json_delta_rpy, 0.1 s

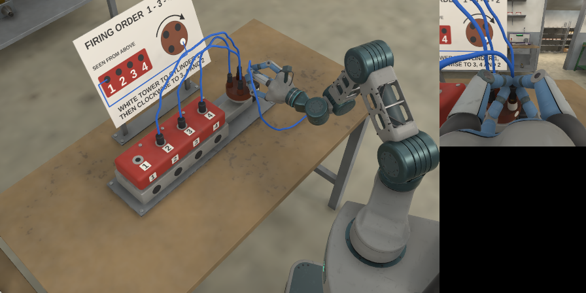R 512 -463 178, 89 -46 1, -32 -64 -70, 15, tips 0 -13 154, 12 0 154, 0 21 158, -20 0 157. Base. Camera 274 655 1214, 19 -59 -78, -96 -28 -2

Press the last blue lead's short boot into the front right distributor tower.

{"arm": {"grip": 0.00, "middle": {"middle_x": 0.0, "middle_y": 1.1, "middle_z": 0.1}}}
